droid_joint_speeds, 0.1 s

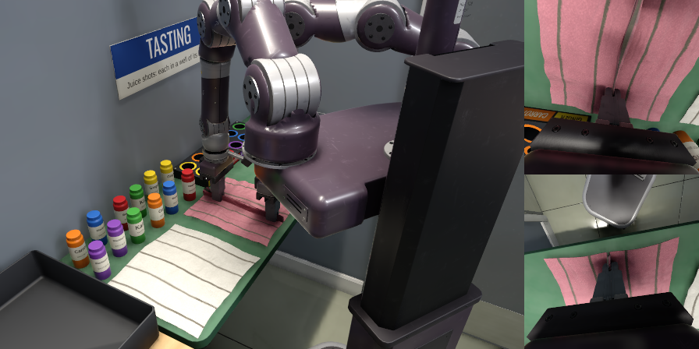R joints -52 67 13 101 2 -1 15, 268 80 14, 0 0 -100, -58 81 0, 3. L joints -3 49 49 72 -1 9 39, 413 173 14, 0 0 -100, -58 82 0, 2. Torso joints 850. Base. Camera -496 519 706, 74 -39 -54, -46 -89 2

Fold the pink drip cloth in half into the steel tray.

[-0.01, -0.20, 0.00, 0.17, 0.03, 0.03, -0.01, 0.94, -0.02, -0.23, 0.02, 0.17, 0.00, 0.03, 0.02, 1.00, 0.001, 0.000, 0.000, 0.00]
